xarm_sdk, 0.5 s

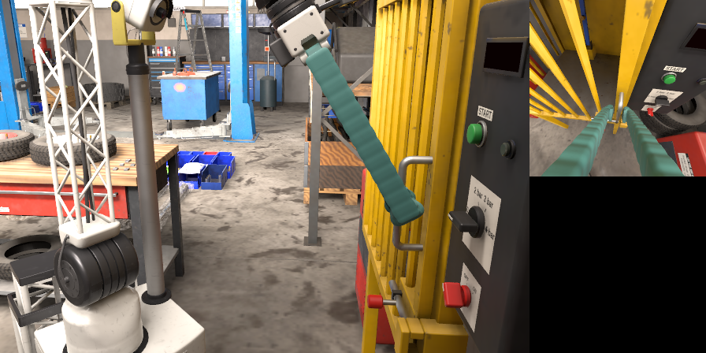R 702 261 1075, 38 37 -85, 70 -71 0, 29. Camera 1057 -296 1304, -74 61 -29, 64 77 0
arm.set_servo_cartesian([702.4, 261.0, 1075.0, 179.8, -31.7, 44.8])
arm.set_gripper_position(131)

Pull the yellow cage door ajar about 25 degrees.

arm.set_servo_cartesian([703.3, 260.8, 1074.9, 179.9, -31.9, 44.8])
arm.set_gripper_position(0)
